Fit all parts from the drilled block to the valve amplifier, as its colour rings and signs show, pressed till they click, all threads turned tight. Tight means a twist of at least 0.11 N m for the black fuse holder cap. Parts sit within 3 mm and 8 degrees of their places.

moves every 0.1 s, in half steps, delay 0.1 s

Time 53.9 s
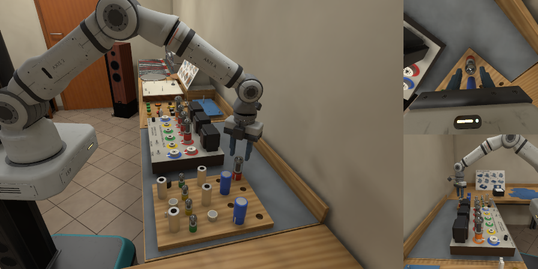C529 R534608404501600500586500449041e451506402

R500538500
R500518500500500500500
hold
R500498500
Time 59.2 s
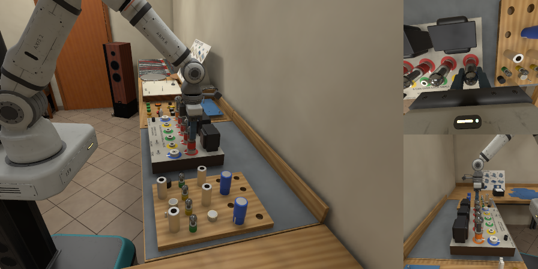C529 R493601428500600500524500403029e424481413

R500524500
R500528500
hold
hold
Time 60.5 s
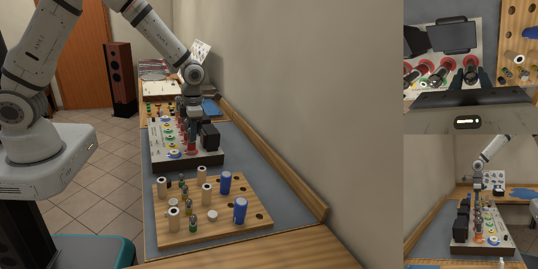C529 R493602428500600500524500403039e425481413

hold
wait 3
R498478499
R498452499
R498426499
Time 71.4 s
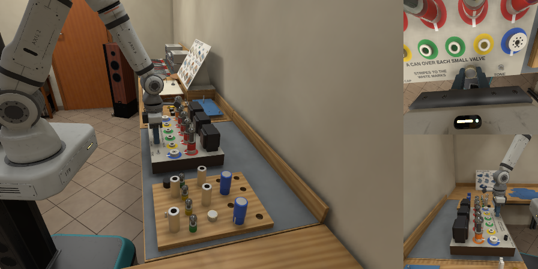C529 R458616442501600500525500403027e415477422

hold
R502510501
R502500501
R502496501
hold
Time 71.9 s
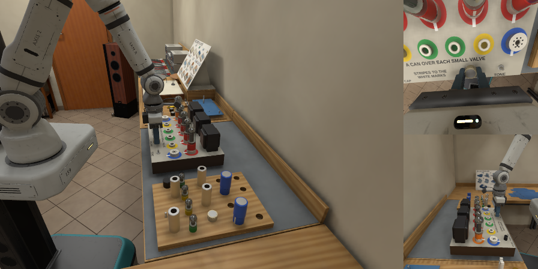C529 R458616442500600500525500403026e414477422

hold
R500500500
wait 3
R500500500500500500512
hold
hold
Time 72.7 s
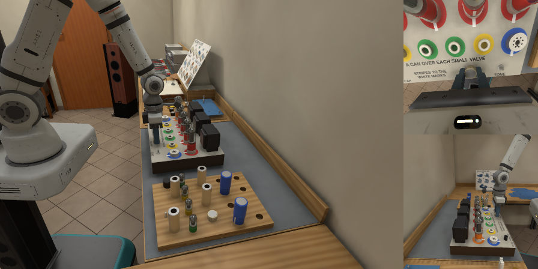C529 R458616442500600500525500403026e414477422

hold
hold
hold
R500476500
R502450497
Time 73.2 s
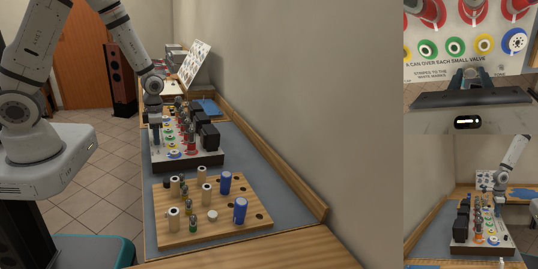C529 R458616442500600500525500403038e414477422

R515436479
R528440456
R543460433
R552480417
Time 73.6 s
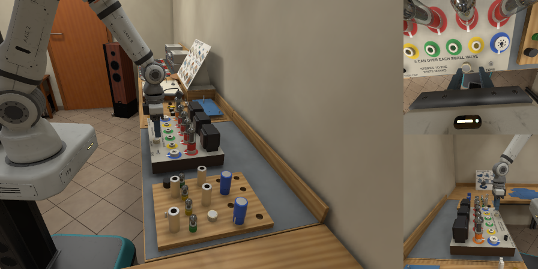C529 R461604438500600500525500403038e407472416

R559494410
R560500408
R559502407
R559500407
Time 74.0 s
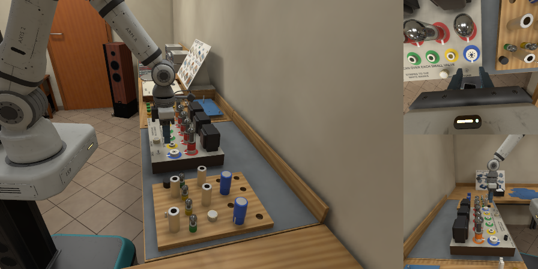C529 R473602419500600501525501403038e411473408

R559500407
R559500407
R559502407
R559502410
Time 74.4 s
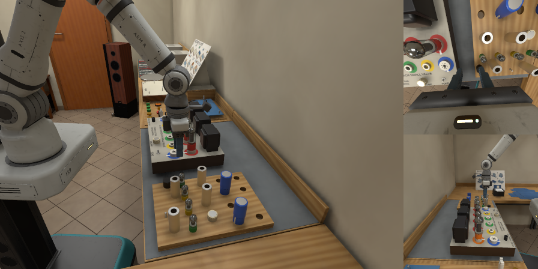C529 R485602400500600501525501403038e419477400

R559500410
R559500407
R559500407
R559502410
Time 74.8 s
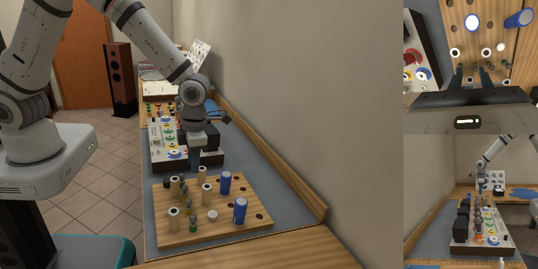C529 R498602380500600501525501403038e427483391

R555514416
R546530425
R530546453
R514554480
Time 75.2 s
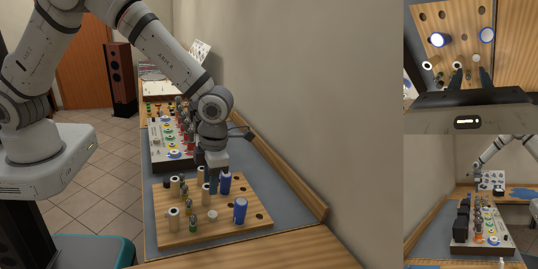C529 R510605362500600500525500403038e436492382

R502542497
R500526500
R499512502500500500500
hold
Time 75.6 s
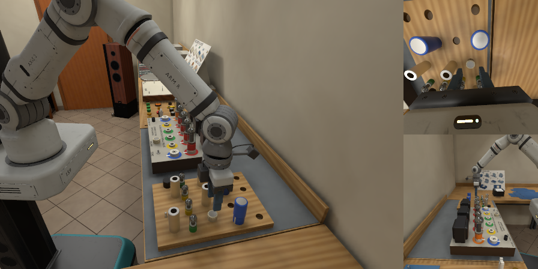C529 R511614359500600500525500403038e441497380

hold
hold
hold
R498514499
R497530498
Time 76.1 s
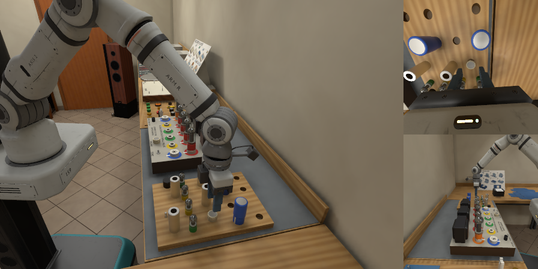C529 R511615359500600500525500403038e441497380

R497544501
R497548501
R500544500
R500532500
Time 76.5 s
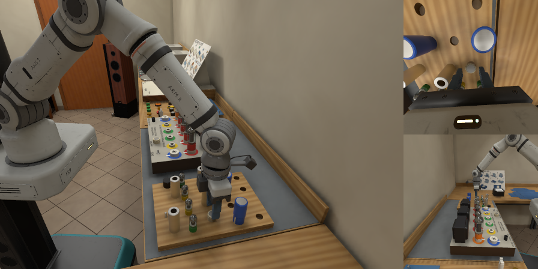C529 R511623359500600500525500403038e444501379

R500516500
hold
hold
R500500500500500500461
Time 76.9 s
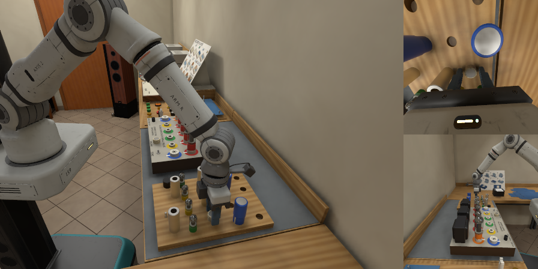C529 R511627359500600500525500403038e446504378

hold
hold
hold
hold
hold
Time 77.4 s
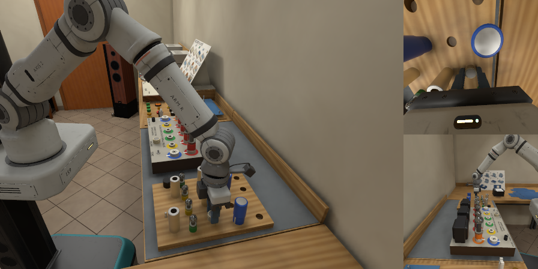C529 R511627359500600500525500403027e446504378

hold
hold
R498476499
R498452499
R499426502
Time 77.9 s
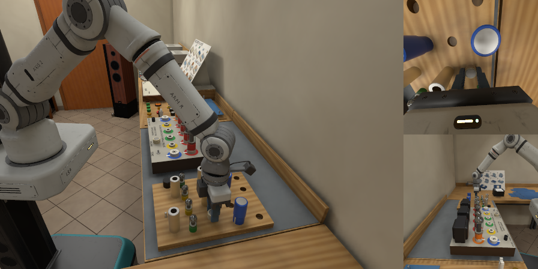C529 R511624359500600500525500403026e445503378

R497414505
R484412523
R465424544
R449452567
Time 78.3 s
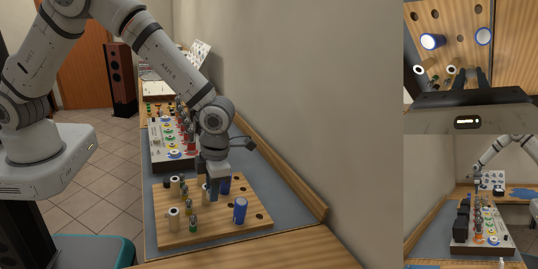C529 R509607362500600500525500403026e438493381

R440480580
R437496585
R436500587
R436500587
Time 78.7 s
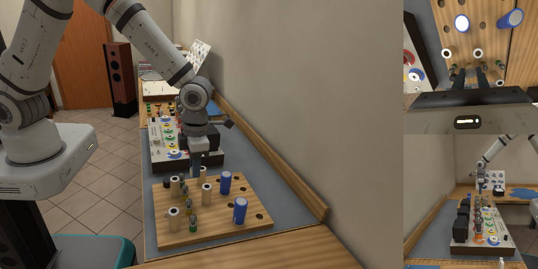C529 R496603379500600500525500403026e427483390

R436500587
R437500585
R437500585
R436502587
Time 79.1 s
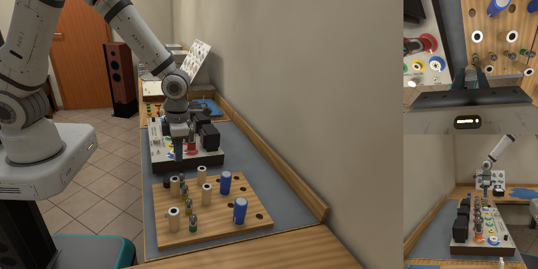C529 R482603398500600500525500403026e419477399

R434504586
R438508584
R443514577
R454522563
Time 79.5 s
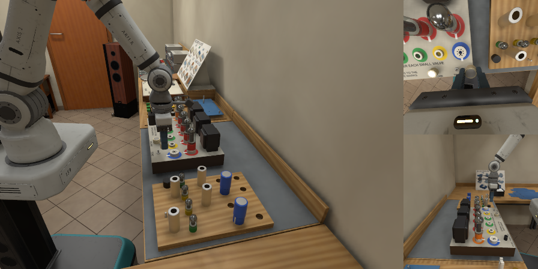C529 R469604416500600500525500403026e411473406

R467526545
R481526524
R493520510
R499510502
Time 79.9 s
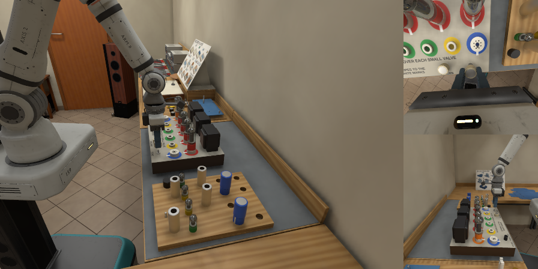C529 R463609424500600500525500403026e411473411

R500504500
hold
R500500500
hold
hold
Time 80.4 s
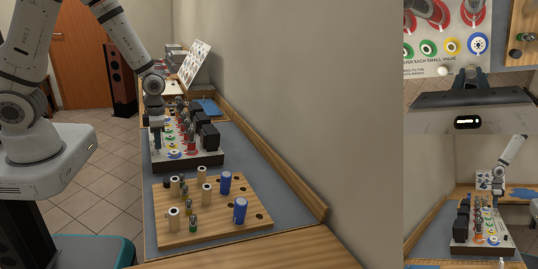C529 R463610424500600500525500403026e412474411

R500502500
R501508498
R503512499
R502514501
R500514500
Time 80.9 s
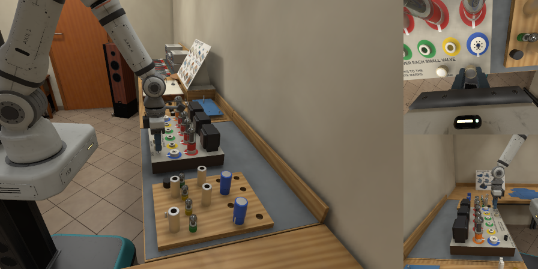C529 R463612424500600500525500403026e413475412

R498514499
R500516500
R500516500
R500514500
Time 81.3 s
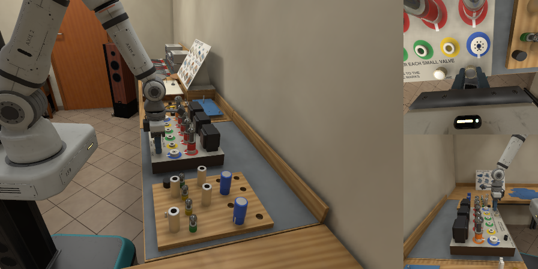C529 R463615424500600500525500403026e416476412

R502516501
R502522501
R502528501
hold
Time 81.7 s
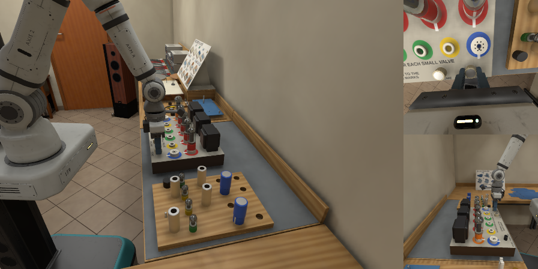C529 R463616424500600500525500403026e417476413

R502526501
hold
hold
R502510501
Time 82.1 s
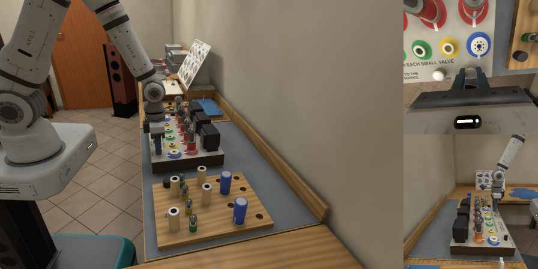C529 R463616424500600500525500403026e417477413

R502500501
R502496501
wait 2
R500500500
hold
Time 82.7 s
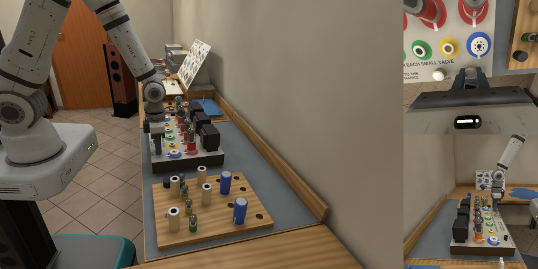C529 R463616424500600500525500403026e417477413

hold
hold
R500500500500500500512
hold
hold
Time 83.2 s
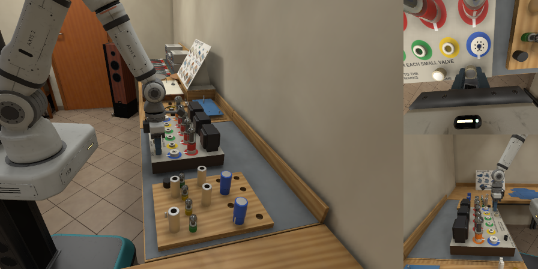C529 R463616424500600500525500403026e417477413

hold
hold
hold
R500476500
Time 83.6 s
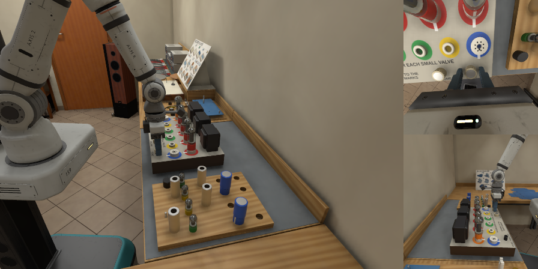C529 R463616424500600500525500403038e417477413

R504450498
R522438486500502500500
R544442472500506500500
R568460457499518502500
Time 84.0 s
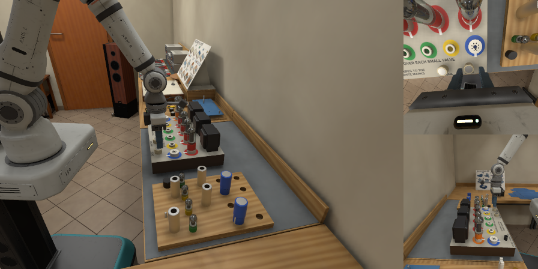C529 R466606422500600500524500403038e411473411

R582476447499530502500
R589492444500536500500
R589498444500536500509
R587500443498536499500
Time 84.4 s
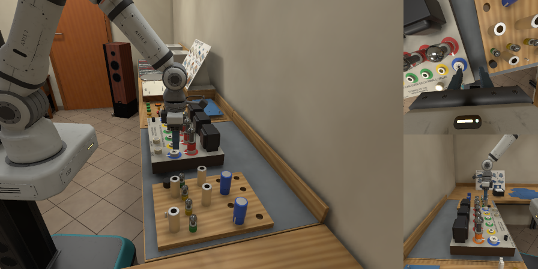C529 R483602411499600500503500400038e416476406

R587500443498536499500
R587500443498536499500
R587502443500536500500
R586504445501536498500
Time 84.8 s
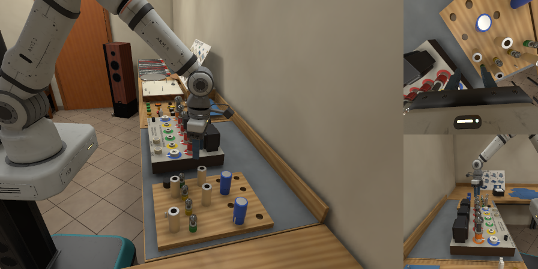C529 R502602399499600500476500403047e428483401

R582506447499532497500
R570508454498520499500
R556510463
R537512477
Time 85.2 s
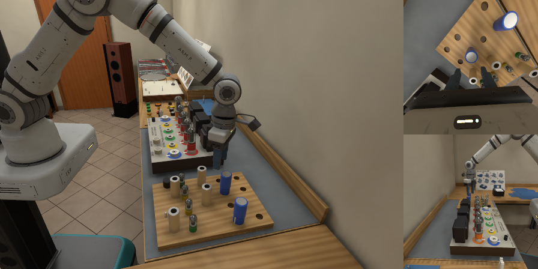C529 R518603389499600500458500409047e439492395

R521512487
R509508494
hold
hold
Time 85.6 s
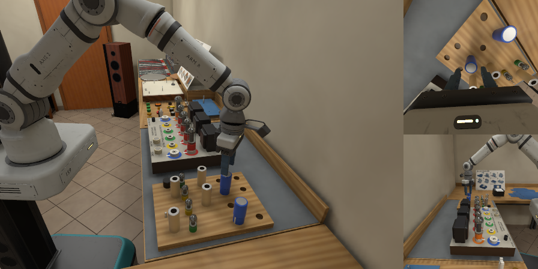C529 R522606386499600500458500409047e444497394

hold
hold
R497514501
R494530501
R494544501
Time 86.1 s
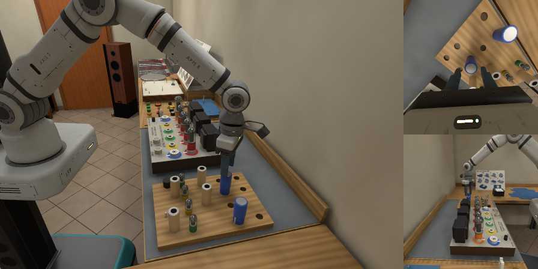C529 R522608386500600500458500409047e444497394

R500546500
R500540500
R500530500
R497516501
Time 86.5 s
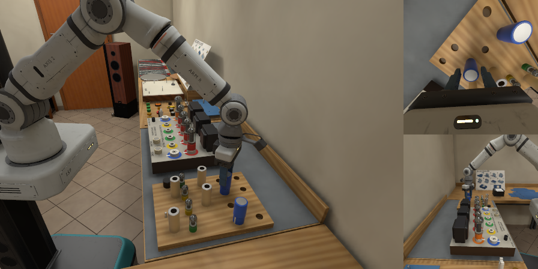C529 R522616386500600500458500409047e447501393

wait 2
R500498500500500500460
R500500500500500500460
R500500500500500500460
R500500500500500500460
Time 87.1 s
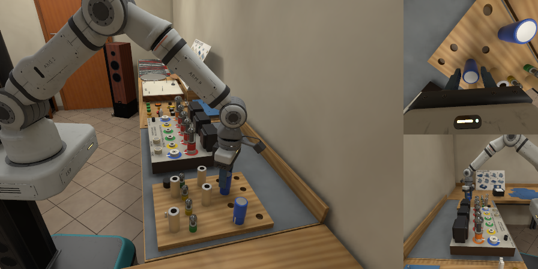C529 R522618386500600500458500409043e448502393

R500498500500500500465
hold
hold
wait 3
R500476500
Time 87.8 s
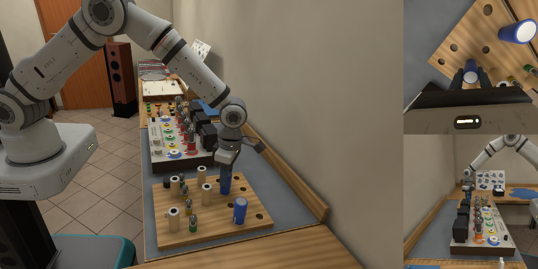C529 R522618386500600500458500409034e448502393

R500452500
R497426501
R496410502
R492398512
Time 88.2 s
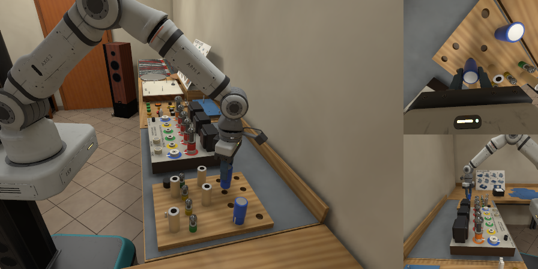C529 R522609386500600500458500409034e444498394

R486394524
R479400539
R471408553
R462422566500494500500
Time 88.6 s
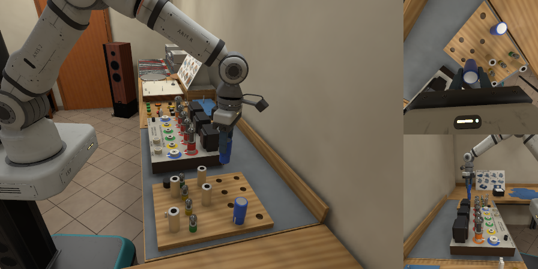C529 R519587391500600500459500409034e435488397

R458434576500486500500
R454446582500482500500
R450456587502480501500
R448466590502480501500
